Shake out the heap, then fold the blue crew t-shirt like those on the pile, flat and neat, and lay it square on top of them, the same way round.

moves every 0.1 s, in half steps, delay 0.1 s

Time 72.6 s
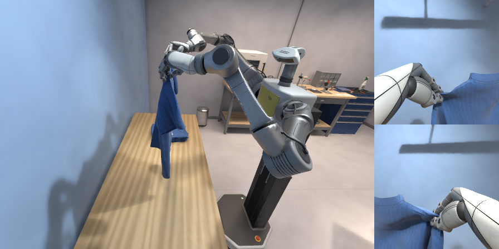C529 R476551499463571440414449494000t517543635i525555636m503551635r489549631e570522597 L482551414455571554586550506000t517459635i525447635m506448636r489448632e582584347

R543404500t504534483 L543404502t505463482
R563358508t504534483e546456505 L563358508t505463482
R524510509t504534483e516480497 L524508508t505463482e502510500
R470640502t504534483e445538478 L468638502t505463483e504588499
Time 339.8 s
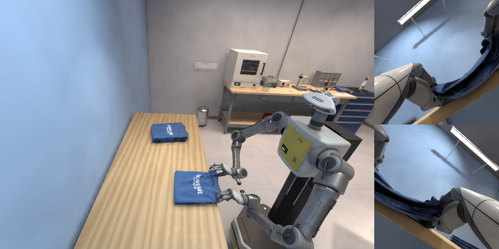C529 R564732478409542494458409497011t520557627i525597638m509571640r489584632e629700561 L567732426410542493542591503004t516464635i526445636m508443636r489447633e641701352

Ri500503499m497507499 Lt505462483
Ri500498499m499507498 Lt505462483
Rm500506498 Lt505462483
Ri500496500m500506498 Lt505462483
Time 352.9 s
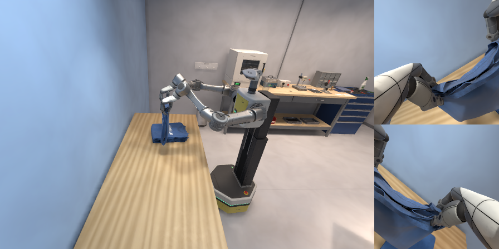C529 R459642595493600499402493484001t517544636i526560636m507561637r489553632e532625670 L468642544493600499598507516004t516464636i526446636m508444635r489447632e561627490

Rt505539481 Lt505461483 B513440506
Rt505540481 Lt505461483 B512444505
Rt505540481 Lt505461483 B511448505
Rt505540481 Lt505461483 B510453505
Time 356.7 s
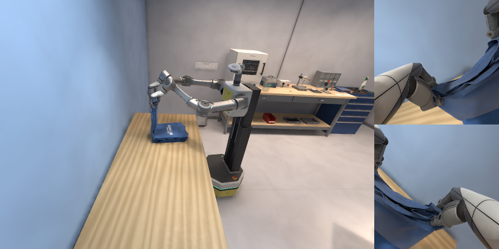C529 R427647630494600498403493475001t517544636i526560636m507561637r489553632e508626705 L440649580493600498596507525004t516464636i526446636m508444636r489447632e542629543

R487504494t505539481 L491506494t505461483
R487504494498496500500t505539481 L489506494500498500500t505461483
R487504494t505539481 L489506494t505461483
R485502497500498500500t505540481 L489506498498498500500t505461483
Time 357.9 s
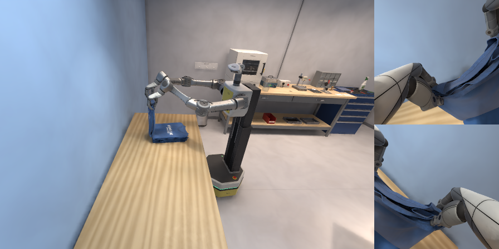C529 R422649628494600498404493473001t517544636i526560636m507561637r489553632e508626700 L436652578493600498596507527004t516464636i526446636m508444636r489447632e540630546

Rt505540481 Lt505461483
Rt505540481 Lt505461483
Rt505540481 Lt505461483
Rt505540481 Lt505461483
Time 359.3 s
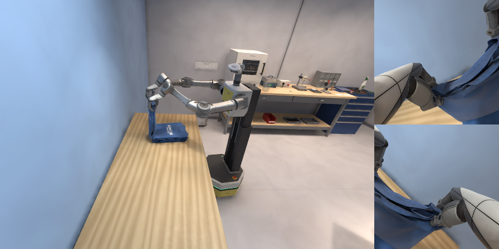C529 R424654628492600498404492473001t517544636i526560636m507561637r489553632e508630703 L438656579492600498596508528004t516464636i526446636m508444636r489447632e541633544

R515510503499500504500t505540481 L515512501498502502500t505461483
R522508506499500504500t505540481e502510520 L521508504499502504500t505461483
R527506505499500504500t505540481 L525506505499502506500t505461483e511512482
R529506504499500504500t505540481 L527504505499500506500t505461483e511508482
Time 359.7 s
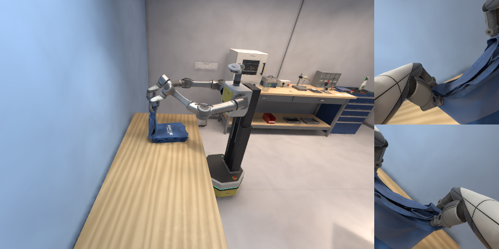C529 R426656629490599497404489473001t517544636i526560636m507561637r489553632e508632708 L440659580490599497596511527004t516464636i526446636m508444636r489447632e543636540

R527506505497502507500t505540481 L527506505499500506500t505461483
R527508505t505540481 L525506505499502504500t505461483
R528508507499500504500t505540481 L523508504499502504500t505461483
R528506507499500506500t505540481 L525506505499502504500t505461483
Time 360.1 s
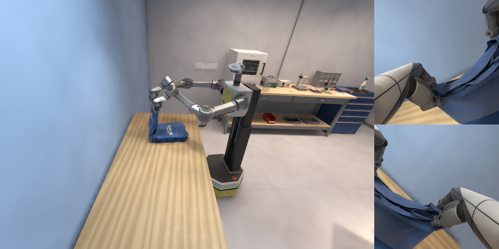C529 R431658630486599496405485474001t517544636i526560636m507561637r489553632e509634712 L445660580486599496595515526004t516464636i526446636m508444636r489447632e546638536

R530508506497502507500t505540481 L527508505497500507500t505461483
R532510506497502507500t505540481 L529510504497500507500t505461483
R532512506499500506500t505540481 L530512506499502506500t505461483
R534512506499500506500t505540481 L530510506499502506500t505461483
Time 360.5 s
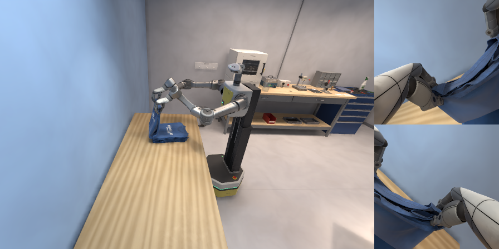C529 R437660631480598495405480475001t517544636i526560636m507561637r489553632e511639719 L450662581480598495595520525004t516464636i526446636m508443636r489447632e550643532

R534514508497502507500t505540481 L530512506499502506500t505461483
R534514508497502507500t505540481 L532512506497502507500t505461483
R532512506499500506500t505540481 L532512506497500507500t505461483
R532512506499500506500t505540481 L530510506497500507500t505461483
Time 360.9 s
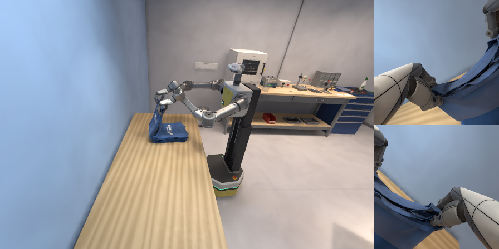C529 R443663632475597493406474476001t517544636i526560636m507561637r489553632e512644723 L456665582475597494594526523004t516464635i526446636m508443636r489447632e553647528

R532512508499502506500t505540481 L529512504499502506500t505461483
R534512508497502507500t505539481 L530512506499502506500t505461483
R534516506497502507500t505539481e507518515 L532514506497502507500t505461483e516516487
R534520506500502508500t505539482 L532516506498502509500t505461483e514516489
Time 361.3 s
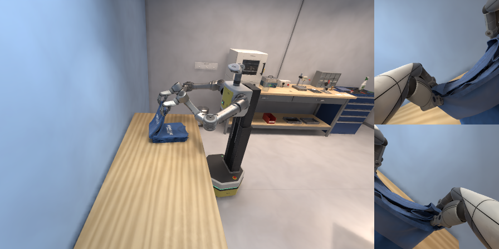C529 R449666634470595492408469478001t517544636i526560636m507561637r489553632e514648727 L462668584470595493593531522004t516464635i526446636m508443636r489447632e556650525

R534522508500500508500t505539482 L532520506498502509500t505461483e518524488
R536522507498500509500t505539482 L532522506500500508500t505461483e516524491
R534522506497502507500t505539482 L532522506500500508500t505461483e516524491
R534522506499502506500t505539482 L532522506498502509500t505461483
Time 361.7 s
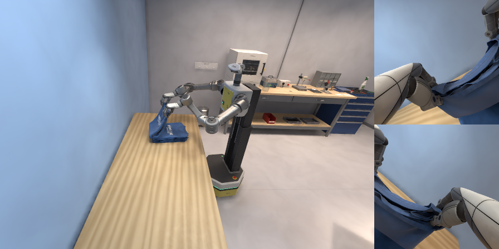C529 R456671635464593491410463479001t517544636i526560636m507561637r489553632e516654730 L468672585464593492590537521004t516464635i526446636m508443636r489447632e560655523

R534522506500502508500t505539482 L532522506497502507500t505461483
R534522508498502509500t505539482 L532520506497502507500t505461483
R534522508498502509500t505539482 L532520508498502509500t505461483
R534522508500500508500t505539482 L530520506498502509500t505461483
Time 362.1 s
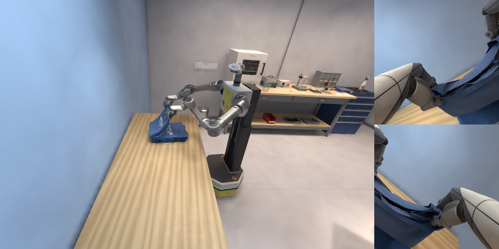C529 R462676636459591491411458481001t517544636i526560636m507561637r489553632e519660733 L474677586459591491589542519004t516464635i526445636m508443636r489447632e564660521

R523516504499500504500t505539482 L521514504t505461483
R511504502t505539482 L511504502500500502500t505461483
R502500502500500500500t505539482 Lt505462483
Rt505539482 Lt505462483
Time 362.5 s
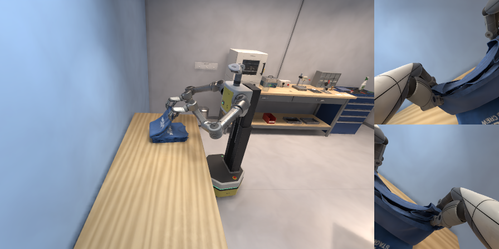C529 R466678637456589490413455481001t517544636i526560636m507561637r489553632e520662734 L477679586456589491587545519004t516464635i527445636m508443636r489447632e566663520

R502498500t505539482 Lt505462483
Rt505539482 L502498500t505461483
Rt505539482 Lt505461483
Rt505539482 Lt505462483
Rt505539482 Lt505462483
Rt505539482 Lt505462483
Rt505539482 Lt505461483
R504498501t505539482 L504498501t505461483
R513506504499500504500t505539482 L511504504498500502500t505462483
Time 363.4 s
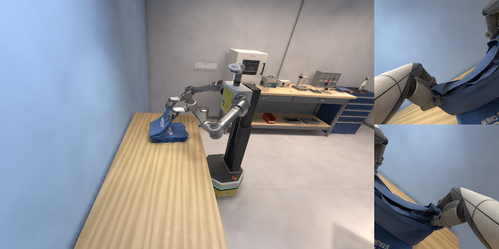C529 R466678637456589490413455481001t517544636i526560636m507561637r489553632e520662733 L477680586456589491587545519004t516464635i527445636m508443636r489447632e566663520

R521514504499500506500t505539482 L519512504499500506500t505462483
R525518505499500506500t505539482e509516506 L525516505499500506500t505462483
R527518505499502506500t505539482e509514506 L527518505499500506500t505462483
R528518507499502506500t505539482 L527518505499500506500t505462483
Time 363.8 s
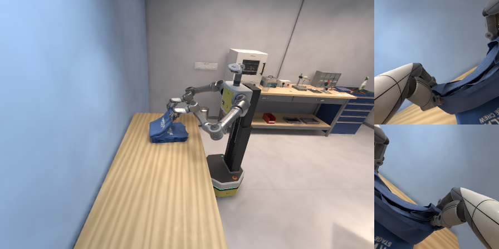C529 R469681637453588490414452481001t517544636i526560636m507561637r489553632e522665735 L480682587453588490586548518004t516464635i527445636m508443636r489447632e568666520

R527518505499500506500t505539482 L525518505497500507500t505462483
R527518505499500506500t505539482 L525520505497500507500t505462483
R525518505497500507500t505539482 L525518505499500506500t505462483
R525520505497500507500t505539482 L527518505499502506500t505462483e515514495
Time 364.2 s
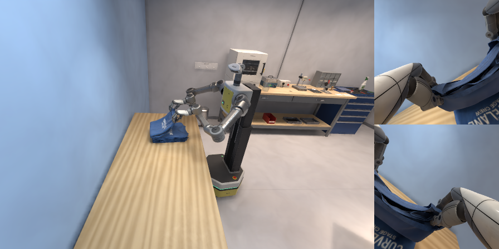C529 R474685638449585490416448482001t517544636i526560637m507561637r489553632e524669736 L484686588449585489583552517004t516464635i527445636m508443636r489447632e571670520

R527518505499500506500t505539482 L528518507499502506500t505462483
R527518505499500506500t505539482 L525518505499500506500t505462483
R525518505499500506500t505539482 L525518505499500506500t505462483
R523522504499502504500t505539482e511516504 L522520506499500504500t505462483
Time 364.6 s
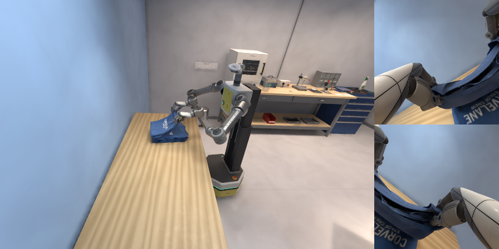C529 R480689640445582488419443483001t517544636i526560637m507561637r489553632e528675738 L490690589445582489581557517004t516464635i527445636m508443636r489447632e576675519

R521526504499502504500t505539482 L519524504499500504500t505462483m498512494
R517526503499500506500t505539482 L517524503499500506500t505462483
R517526503499500506500t505539482 L517526503499500506500t505462483
R519524504499500506500t505539482 L517524503499500506500t505462483
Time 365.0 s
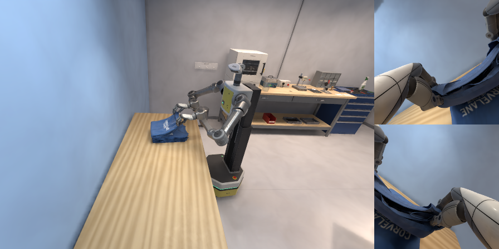C529 R483695640441580488422440484001t517544636i526560637m507561637r489553632e531679738 L494695590441580488578560516004t516464635i527445636m507443636r489447632e579679519

R519524504499500504500t505539482 L517526503499502504500t505462483e512512500
R517526503499500504500t505539482 L517524503499502504500t505462483e512510498
R517526503499500506500t505539482 L517524503499500506500t505462483e513514502
R517526505499500506500t505539482 L519524504499500506500t505462483
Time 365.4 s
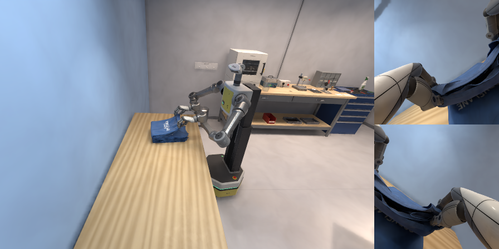C529 R486699641439578488423438485001t517544636i526560637m507561637r489553632e533682739 L496700590439578488577562515004t516464635i527445636m507443636r489447632e582681519

R519526504499500506500t505539482 L517524505499500506500t505462483
R519524502497500507500t505539482e511514502 L517524503499500506500t505462483
R517524503t505539482 L517524503499500504500t505462483
R511516502498500502500t505539482 L513516502498502502500t505462483
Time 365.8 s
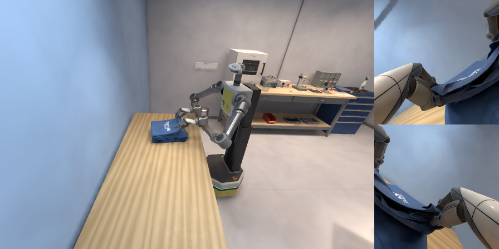C529 R490706641435575487427434485001t517544636i526561637m507561637r489553632e537687740 L500706591435575487573566515004t516464635i527445636m507443636r489447632e586686520

Rt505539482 Lt505462483
Rt505539482 Lt505462483
Rt505539482 Lt505462483
Rt505539482 Lt505462483
Rt505539482 Lt505462483
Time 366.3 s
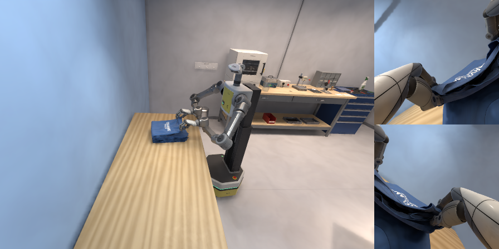C529 R490707641435574487427433486001t517544636i526561637m507561637r489553632e538687740 L501707591435575487573567514004t516464635i527445636m507443636r489447632e587687520

Rt505539482 Lt505462483
R504502501500502502500t505539482 L504502501500498502500t505462483
R509512502501502504500t505539482 L507512503499498504500t505462483
R511522504499500506500t505539482 L511520502499500506500t505462483
R511524504499500506500t505539482 L513522504499502506500t505462483
R513522502499500506500t505539482 L513524504497500507500t505462483e509508502
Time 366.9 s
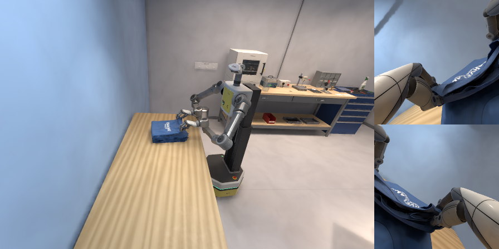C529 R492710642432572487429431486001t517544636i526561637m507561637r489553632e540690740 L502710591432572487571569514004t516464635i527445636m507443636r489447632e589689521

R513524502497500507500t505539482 L513522504497500507500t505462483
R511524502497498507500t505539482 L511522502499500506500t505462483
R509520502499498506500t505539482 L509520502501500506500t505462483
R509516502499500504500t505539482e502504498 L509518502499500506500t505462483
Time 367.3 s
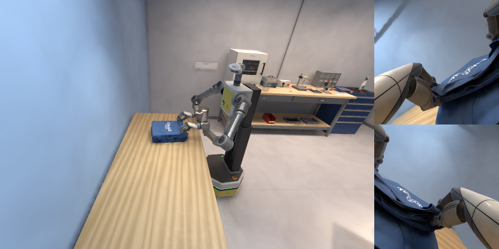C529 R493715642429569486432428487001t517544636i526561637m507561637r489553632e543692740 L504715592429569486568572513004t516464635i527445636m507443636r489447633e591691522

R509516502499500504500t505539482 L509516502t505462483
R506516501499500504500t505539482 L506516501499500504500t505462483
R506518501499500504500t505539482 L506516501499500504500t505462483
R506514501t505539482 L506516501t505462483
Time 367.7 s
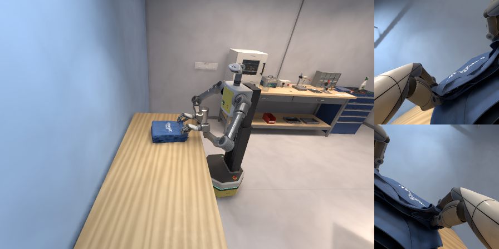C529 R495719642427567485435425487001t517544636i526561637m507561637r489553632e544694740 L504718592427566486565575513004t516463635i527445636m507443636r489447633e592693522

R504508501500500502500t505539482 Lt505462483
Rt505539482 L502508500500500500500t505462483
Rt505539482 Lt505462483
Rt505539482 Lt505463483
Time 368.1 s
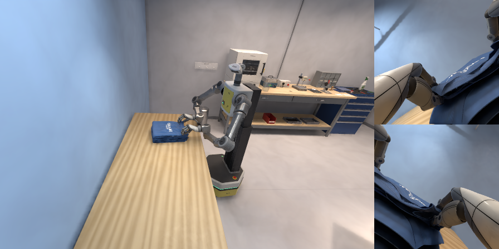C529 R495720642426565485436424487001t517544636i526561637m507561637r489553632e544694740 L505719592426565486564576513004t516463635i527444636m507443636r489447633e593694523

Rt505538483i495479491m498486494 Lt505464484i493521491m499512494r500501499
Rt502524490i497488495m499494496r500506500 Lt503475490i496511495m500504496r500495500
R500498502t499498497i499505499m500507498r500513500 L502502500t500497497i499493499m500490499r500487500
R502496502t498488498i500511498m500515499r500524501 Lt498511499i498484499m500487499r500480499
Rt497481498i499515499m500513499r500517500 L502498502t498515500i499483499m499486499r500482500
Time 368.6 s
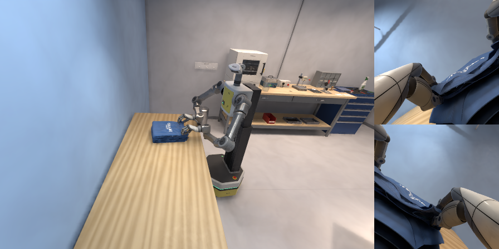C529 R495720643426566485436424487004t517543635i525563636m507564636r489559632e544694740 L505720592426565486564576513006t517462634i527441637m507438636r489441632e593694523

R504496501t497480499i500512499m500509499r500508499 L504496501t497516501i498484499m500489500r500490499
Rt497480500i500505500m500502499r500502499 L506498501t497516501i499494499m500495500
R504498501t497481501i500500501 L506498501t497516501i499500500
R504500501t497481503i500498501m500499501 Lt497516502i501502501
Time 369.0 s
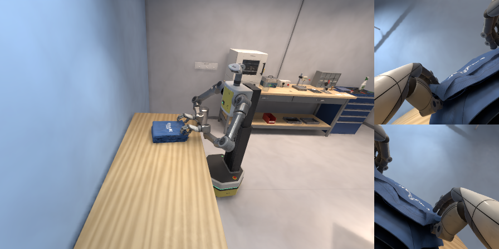C529 R496719643426565485436424488028t516532631i525577635m507577635r489576632e544694740 L506719592426565486564576513030t516469632i524422635m506424635r489424631e593694523

R504500501t497482503 L504500501t497515502
R507502503t497482503 Lt497514502
R505502503 L504500499t498514502
R507502503t497483503 L506500501
